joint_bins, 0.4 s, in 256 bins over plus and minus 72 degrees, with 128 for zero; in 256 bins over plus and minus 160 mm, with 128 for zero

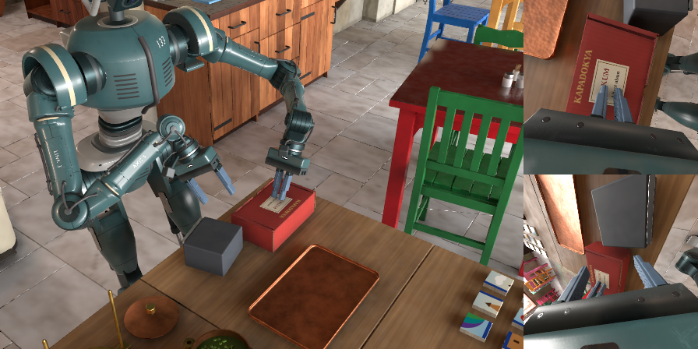R joints 35 19 -56 127 23 -101 -47, 393 -12 153, 47 24 -85, -77 -37 -53, 80. L joints 45 50 -58 103 79 -70 -38, 446 166 85, 7 -44 -89, -99 -17 1, 13. Torso joints 423. Base. Camera 1224 -723 942, -57 60 -56, 73 69 0

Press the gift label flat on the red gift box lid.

128 128 128 128 128 128 128 186 129 133 125 138 119 134 134 30 128 128 128 128
